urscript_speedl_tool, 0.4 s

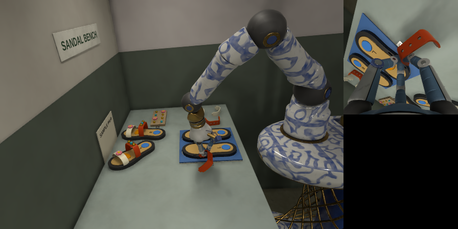R 91 558 767, 19 97 17, -96 22 -17, 0, tips 0 -7 146, 9 5 147, -6 4 146. Base. Camera 638, -4 44 90, 100 9 0

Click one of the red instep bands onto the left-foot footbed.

speedl(in_tool([-0.181, -0.073, 0.010, 1.19, 0.46, -0.39]), a=5)
rq_move(242)
set_thumb([0.000, 0.000, 0.000])
set_index([0.000, 0.000, 0.000])
set_middle([0.000, 0.000, 0.000])
set_base([0.000, 0.000, 0.000])
